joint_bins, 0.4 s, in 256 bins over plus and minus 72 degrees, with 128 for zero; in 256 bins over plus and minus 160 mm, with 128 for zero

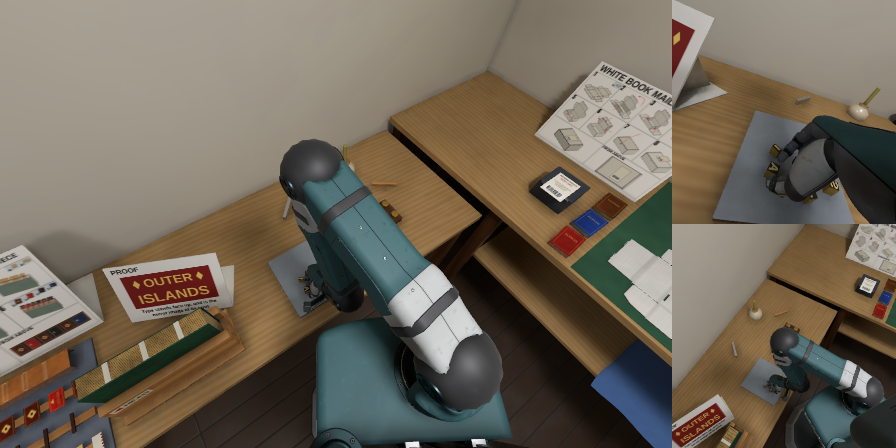R joints -37 64 139 -64 31, 327 243 53, -7 34 -94, 98 22 0, 13, tips 15 27 124, 16 66 125, 6 43 74. Torso joints 785. Base. Head -2 58. Camera 10 171 923, 53 -2 -85, -3 -100 0

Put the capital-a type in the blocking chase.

128 129 127 128 128 17 128 131 128 129 125 128 128 128 128 128 128 128 128 128 128
